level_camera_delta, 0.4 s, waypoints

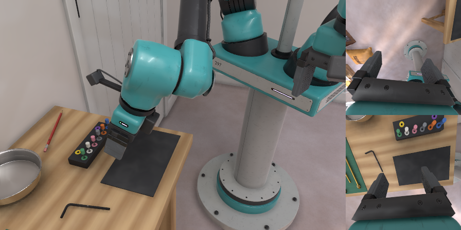R -104 418 461, -35 93 11, 31 1 95, 79. L 236 245 351, 0 100 0, -67 0 74, 94. Camera 538, 0 61 79, 100 0 0

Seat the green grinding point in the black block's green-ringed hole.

R501496500500500498515 L500500500
